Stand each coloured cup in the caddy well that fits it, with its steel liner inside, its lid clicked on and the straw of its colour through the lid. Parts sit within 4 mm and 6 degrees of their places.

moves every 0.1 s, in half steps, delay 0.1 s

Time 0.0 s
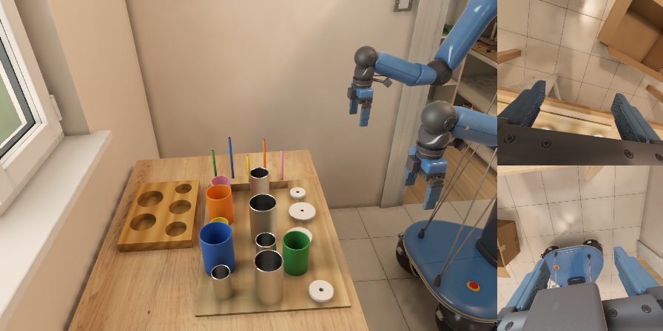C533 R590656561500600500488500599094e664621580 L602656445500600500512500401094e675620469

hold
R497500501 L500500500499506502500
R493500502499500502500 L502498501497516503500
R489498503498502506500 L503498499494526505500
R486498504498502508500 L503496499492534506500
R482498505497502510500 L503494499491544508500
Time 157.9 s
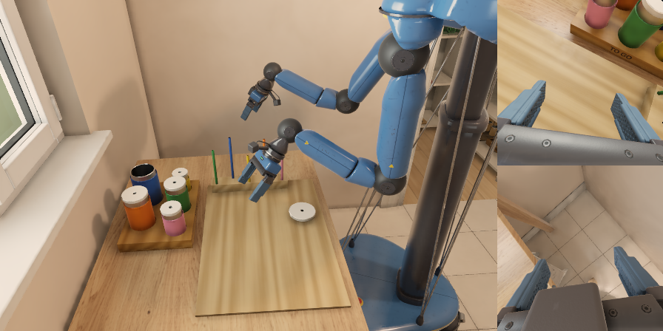C533 R487675623455587518546506588094e585648585 L488675481441577478465500594094e593657467

L601534507
L601532507502502498500
L599532508
L587530506500504500500
L572530505500506500500
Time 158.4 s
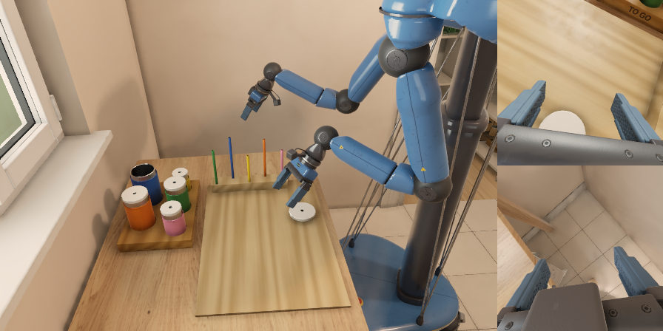C533 R487675623454587518546506588094e585648585 L519684483441578478465500594094e615648443

L554528504500506498500
L537524503500504498500
L523520502
L511516502
hold
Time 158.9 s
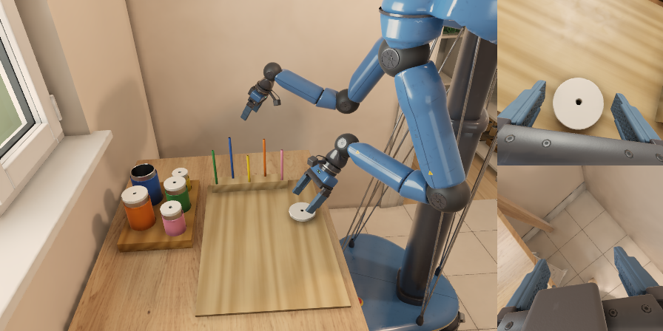C533 R487675623455587518546506588094e585648585 L530690484440578480469500595094e614645432

hold
L500500500
hold
hold
L494504501
L488510502
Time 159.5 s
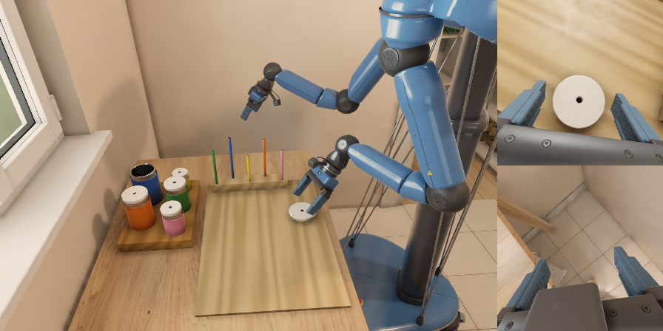C533 R487675623454587518546506588094e585648585 L530692484440578480469500595094e614645433

L492514501
L498518500
L500522500
L500524500
L502522500
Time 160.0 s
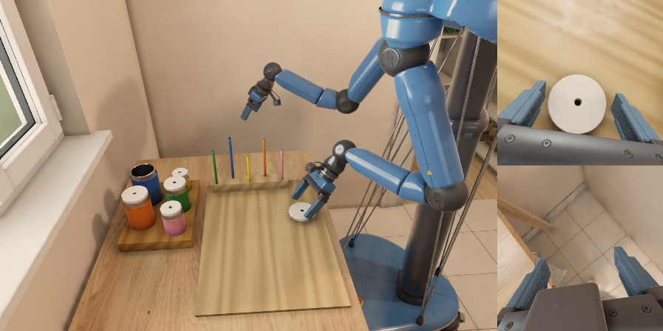C533 R487675623454587518546506588094e585648585 L529698484440578480469500595094e614646434

L502518500500500500460
L500514500500500500460
L500510500502500500460
hold
L502502500500500500460
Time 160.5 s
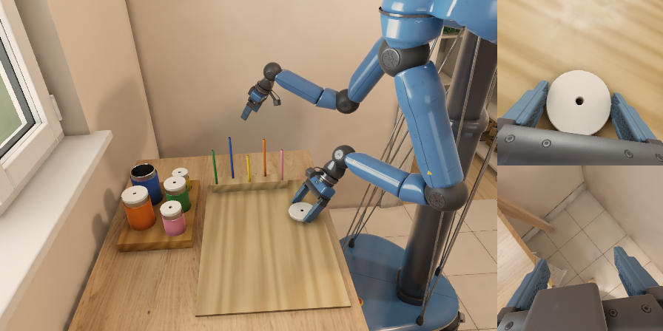C533 R487675623454587518546506588094e585648585 L529701484440578481469500595087e614646434

L500502500500500500490
L500502500500500500490
L500502500500500500490
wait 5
L498488500
L492474501500502500500
L474462503
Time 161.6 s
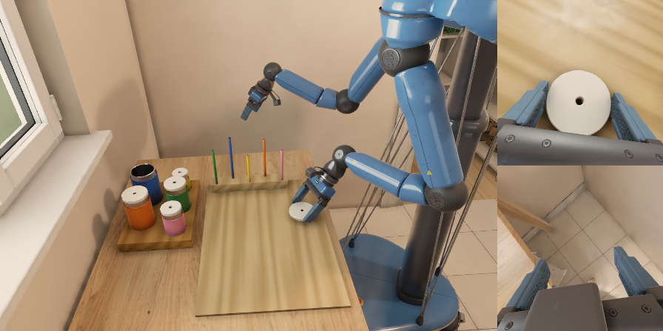C533 R487675623454587518546506588094e585648585 L529700485440578481469500595087e614646434

L454456507
L431454513
L411456515
L401458515500502500500
L401460515500506500500
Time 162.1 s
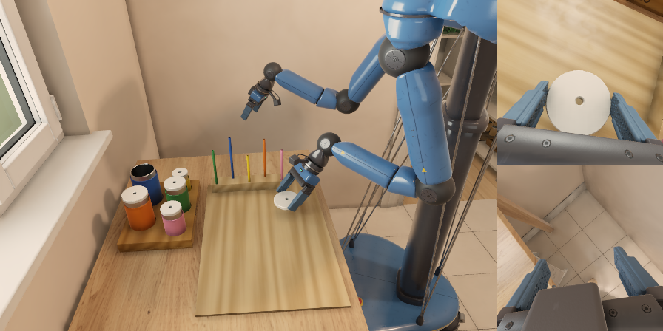C533 R487675623454587518546506588094e585648585 L513689487440578481469500595087e611652449

L401460517500506500500
L403458516500506502500
L403456516500506502500
L403456516500506500500
L403456516498508500500
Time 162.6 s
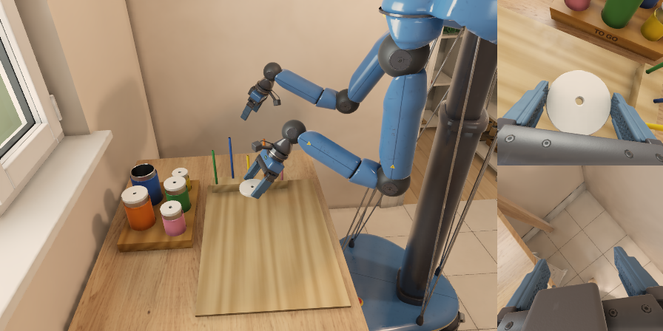C533 R487675623454587518546506588094e585648585 L486677491439578485475499597087e590658468

L403458516500508502500
L403460516500508502500
L403462516500508500500
L401466517500508500500
L399468515500508502500
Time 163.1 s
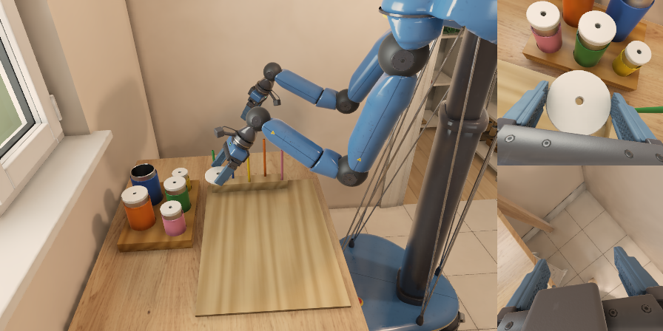C533 R487675623454587518546506588094e585648585 L458666496438578489482500598087e562655478

L397472517500508502500
L397476517500508500500
L397480517500508500500
L397484517500508502500
L397486517502508502500
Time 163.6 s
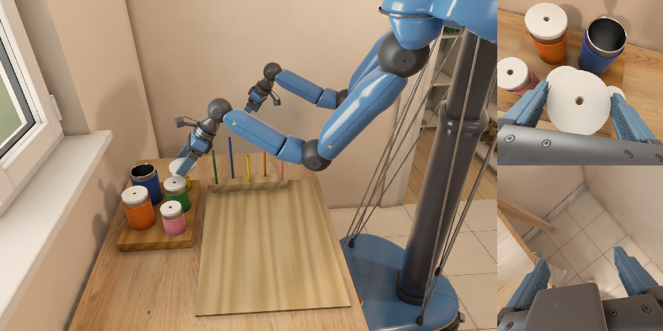C533 R487675623454587518546506588094e585648585 L429659500438578493490501599087e537643484

L399490515500506502500
L409494515500504502500
L425500514500504502500
L443504511
L459508508
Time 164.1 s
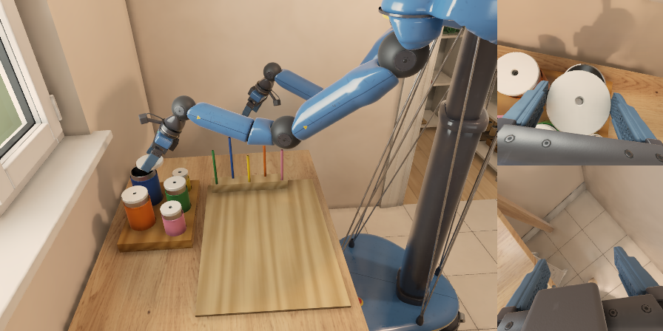C533 R487675623455587518546506588094e585648585 L403657504437578497495500600087e516624487

L476512504502502500500
L490512502
L498508500500500500500
L500502502
hold
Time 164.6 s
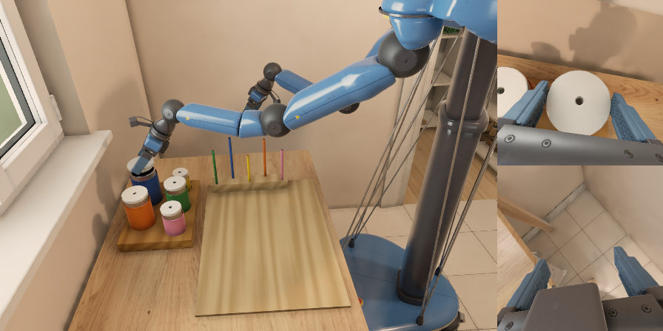C533 R487675623455587518546506588094e585648585 L396660505437578498496500600087e511616488

hold
L500508500
L500514500
L502514500
L502514500
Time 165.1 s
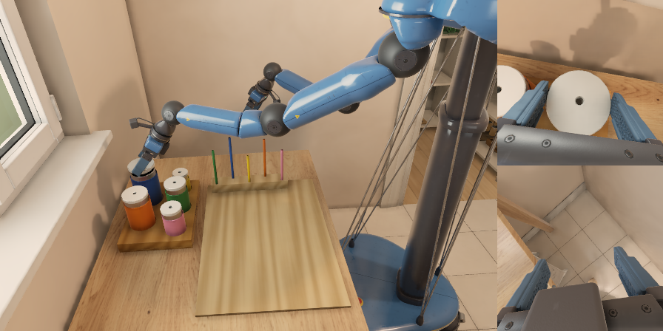C533 R487675623455587518546506588094e585648585 L396662505437578498496500600087e511616488

L500514500
L500514500
L500520500
L502532500500500498500
L502538500499500496500
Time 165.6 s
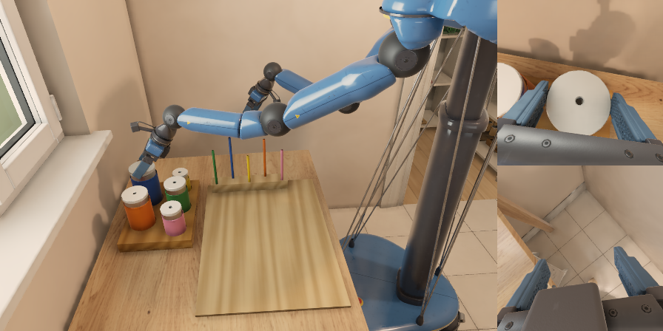C533 R487675623454587518546506588094e585648585 L396664505436577498496500600087e510615488

L502544500499500494500
hold
L504540499
L504522499501500494500
L504504499501500496500
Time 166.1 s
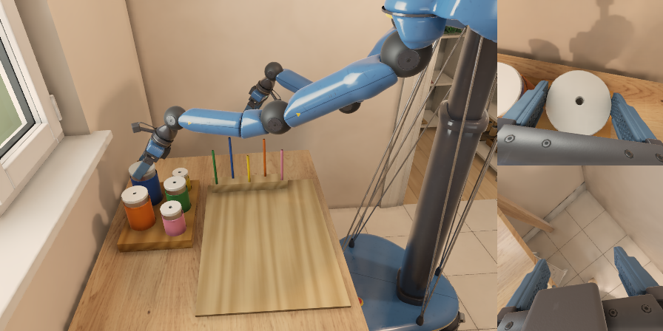C533 R488675623454587518546506588094e585648585 L396665505435576497496500600087e510615488

L502490500
L502478500
L502468500
L502470500
hold
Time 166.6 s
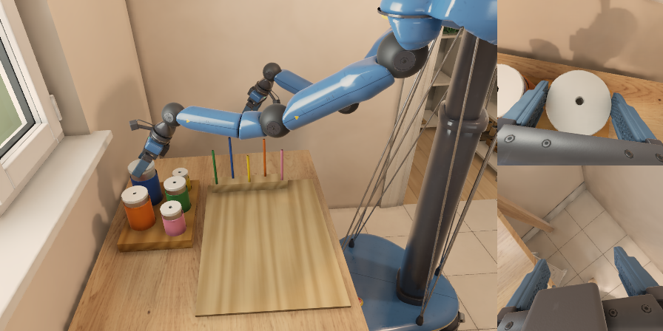C533 R487675623455587518546506588094e585648585 L396662505437578498496500600087e511616488

L500492500
hold
hold
hold
hold
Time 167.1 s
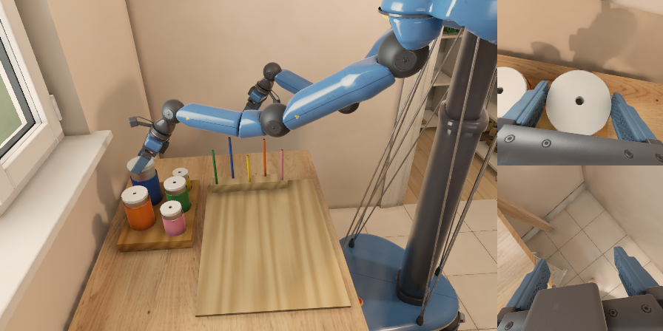C533 R487675623455587518546506588094e585648585 L396660505437578497496500600087e511616488

L502508502
L502520502
L502522500
L500516500500500500510
L500510500
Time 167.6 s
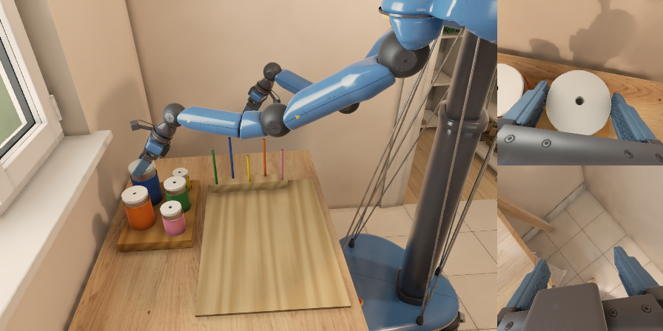C533 R487675623455587518546506588094e585648585 L396664505437578497496500600087e511616488

L500502500
hold
L502502500
hold
hold
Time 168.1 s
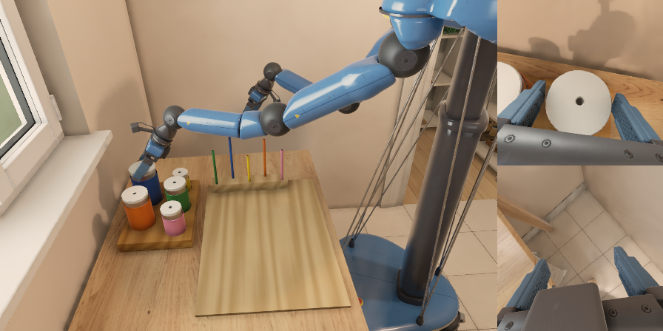C533 R487675623455587518546506588094e585648585 L396665505437578497496500600094e511616488

hold
hold
L500478500
L504458501
L520450506500502500500
L541456513
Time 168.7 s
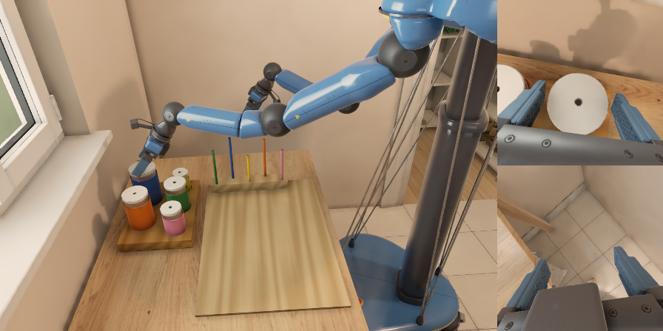C533 R487675623455587518546506588094e585648585 L396661506437578497496500600094e511616488

L567474522500504498500
L591490532500506498460
L600494536500506498460
L600490534499506496460
L600486534501506494500
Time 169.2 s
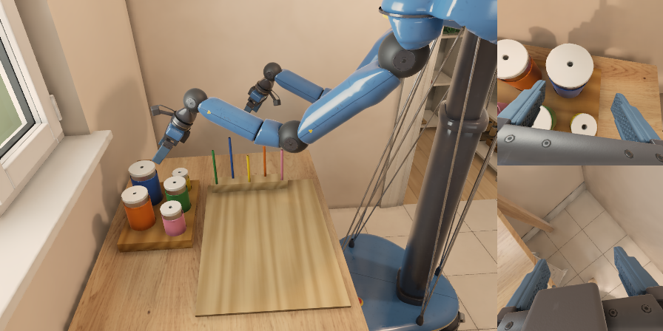C533 R487675623455587518546506588094e585648585 L416654512438578500500500600094e525632489

L600484534501506494500
L598484534499508496460
L598484536499508496470
L600482536499508496500
L598482534499510496500
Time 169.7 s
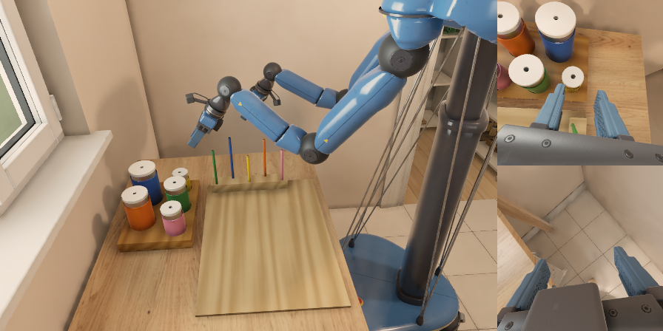C533 R487675623455587518546506588094e585648585 L446648523441580505508500600034e543645491

L585482531499510496500
L572482527499510496500
L557486522499508496500
L541494515500506498500
L526500509
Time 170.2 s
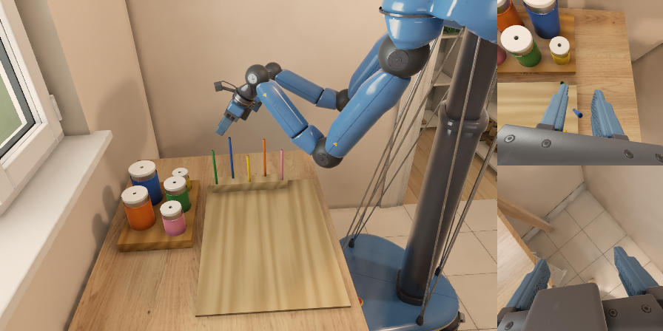C533 R487675623454587518546506588094e585648585 L465644530443582509516500599034e550648492

L515504505
L507504503
hold
L500502500500502500500
L500500500
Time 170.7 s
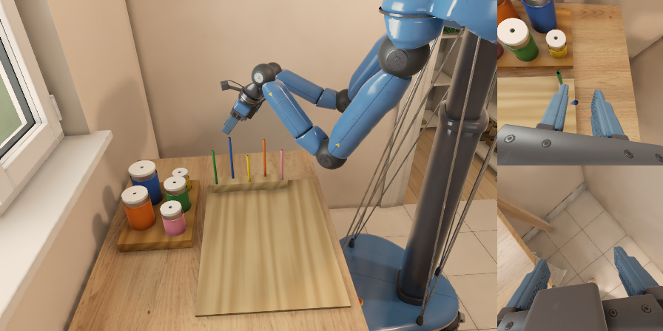C533 R487675623454587518546506588094e585648585 L469644531443582510517500599034e553649492

hold
L500500500
L502512498
L501524494500498498500
L501530496
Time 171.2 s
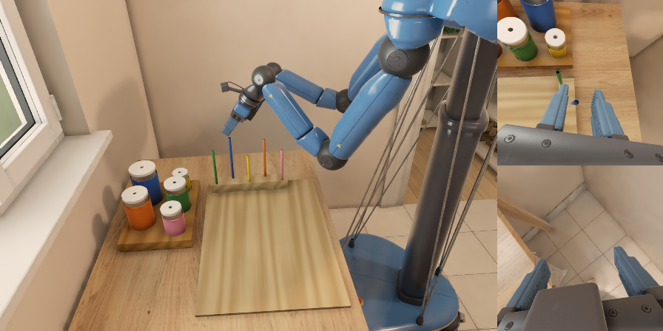C533 R487675623455587518546506588094e585648585 L469647531444582510518500598034e553649491

L500532498
L500532500
L502526500500500502466
L502520500
L500512500500500500500
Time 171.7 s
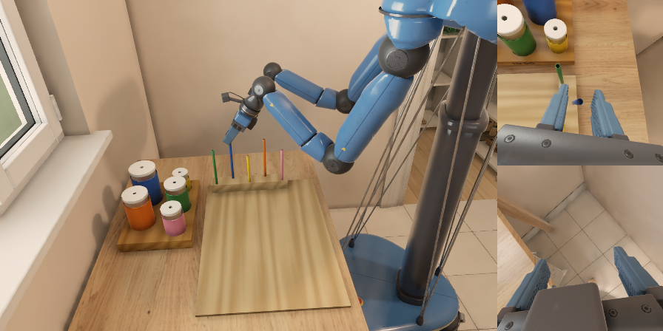C533 R487675623455587518546506588094e585648585 L469655530443582510517500599033e557651488

L500506500
hold
hold
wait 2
L500486500
L500470500
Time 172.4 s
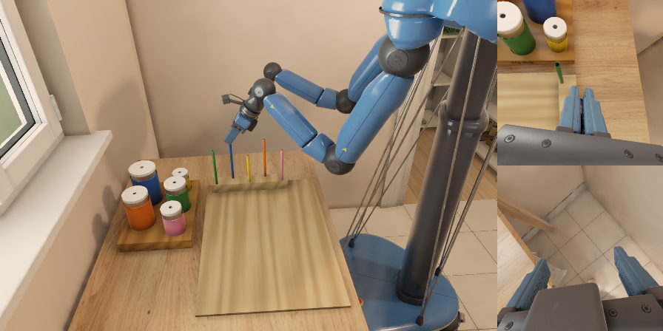C533 R487675623454587518546506588094e585648585 L469656530443582510517500599007e558652488

L500448500
L496434499
L467428500500496500500
L436430498500494500500
L416442496500492500500
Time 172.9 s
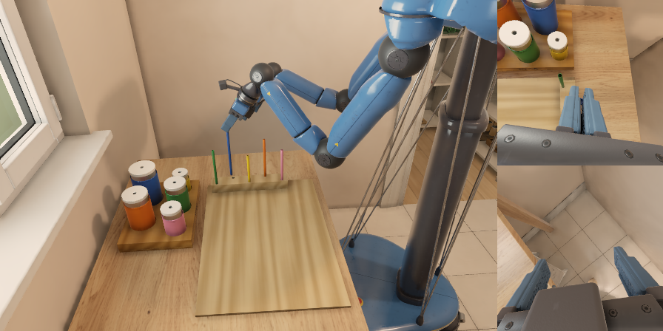C533 R487675623454587518546506588094e585648585 L465639530443582509515500599007e545644495

L402452490500490500500
L402452486500490500500
L407446481500490502500
L408442475500488502500
L411444468500488502500
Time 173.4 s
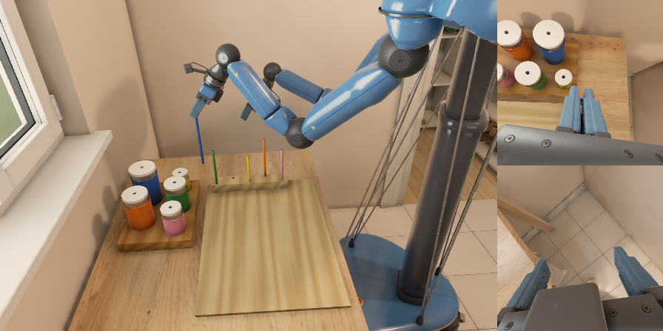C533 R487675623455587518546506588094e585648585 L441627527443582504507500600007e528631498

L410448464500490502500
L409454458500490502500
L408460452500488502500
L409468450500488502500
L420478454500490502500
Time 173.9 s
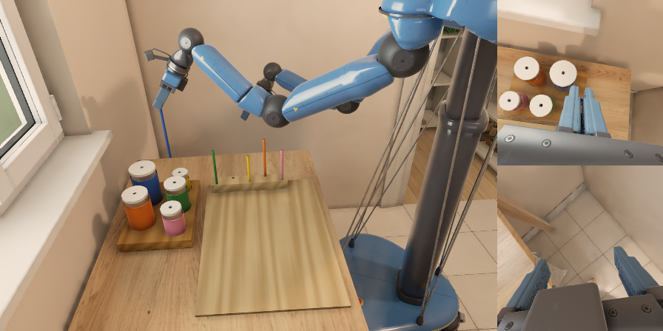C533 R487675623454587518546506588094e585648585 L415613516443582498496500600007e510611496

L431488460500492502500
L447498467500492502500
L461504475
L475508486500498500500
L489510494500498500500
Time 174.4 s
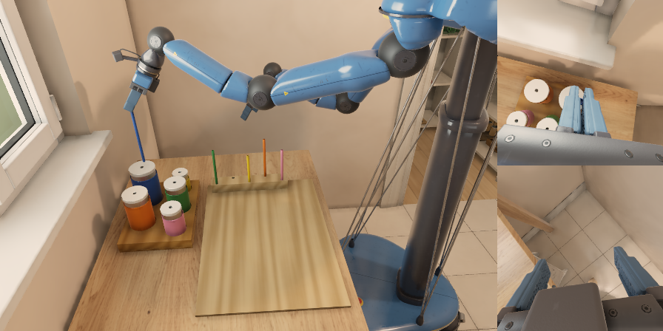C533 R487675623454587518546506588094e585648585 L398611506443582493488500599007e502595492

hold
L500504500
L500500500
hold
L500500500
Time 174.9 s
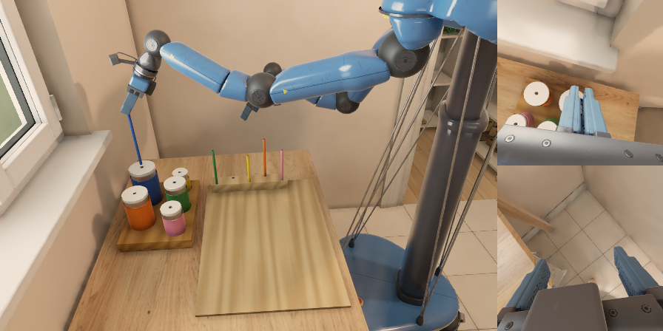C533 R487675623455587518546506588094e585648585 L396612505443582493487500599007e501594491

L500506500
L500514500
L502518500
L502516500
L500512500
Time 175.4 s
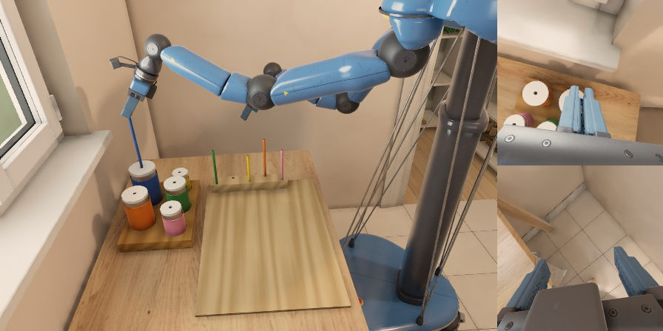C533 R487675623455587518546506588094e585648585 L396615505443582493487500599007e502596491

L500510500
L500506500
hold
L502500500
hold
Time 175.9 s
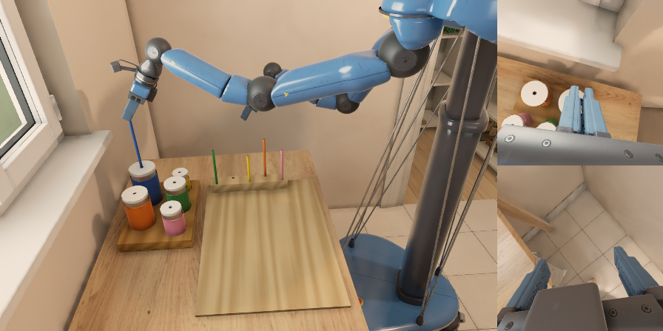C533 R487675623455587518546506588094e585648585 L396617505443582493487500599007e502597491

hold
L500514500
L500530500
L500548500
L500558500
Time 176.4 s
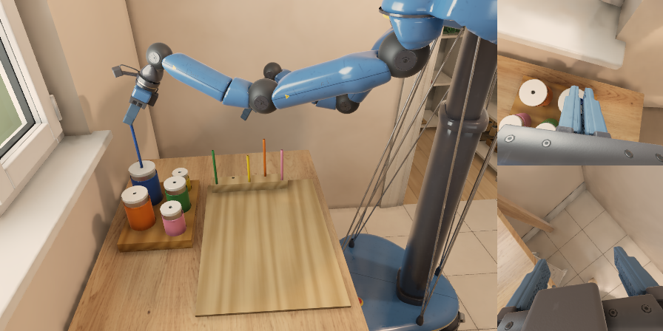C533 R487675623454587518546506588094e585648585 L396622505443582493487500599007e503599491

L502568500
L500570500
L500572500
L502570500
L502562500
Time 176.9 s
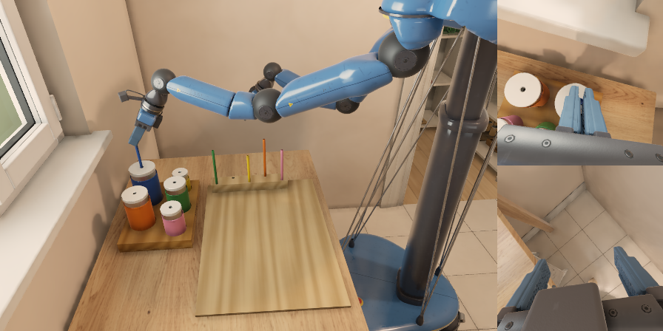C533 R487675623455587518546506588094e585648585 L396642505443582493487500599007e505606490

L500548500
L502536500
L502524500500500502526
L500514500
L500506500500500500500
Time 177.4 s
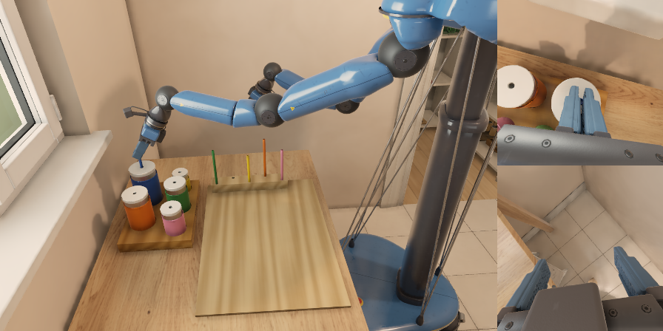C533 R487675623455587518546506588094e585648585 L396653505443582493487500599007e507609490

L500502500
hold
hold
hold
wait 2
L500470500
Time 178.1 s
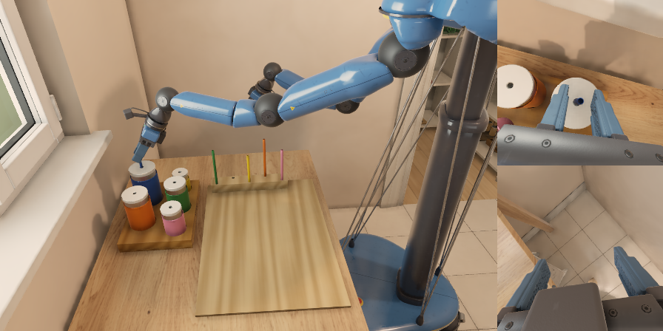C533 R487675623455587518546506588094e585648585 L396653505443582493487500599033e507609490

L504444499
L525446505500502500500
L551466513500504500500
L579490520500506500500
L598510524500506502500
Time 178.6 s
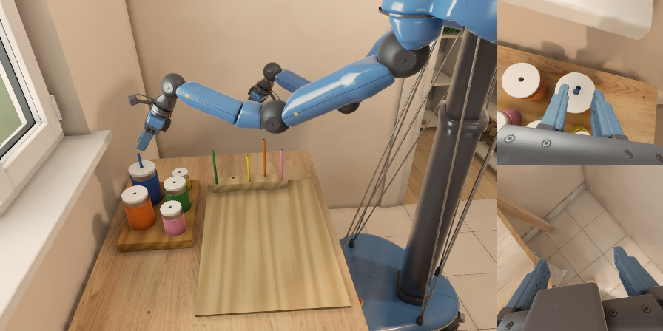C533 R487675623455587518546506588094e585648585 L406643508442581495490500600033e514619490

L604518525498508502500
L607516527498510500500
L607510527500510500500
L607506529500510502500
L609504528500510502500
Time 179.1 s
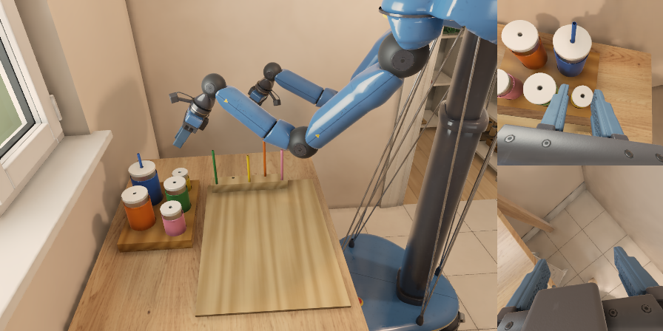C533 R487675623455587518546506588094e585648585 L433646514440580499498500600033e531637490

L609504528500510500500
L607506529500512500500
L607506529500514500500
L607506529500514502500
L607506529500516502500
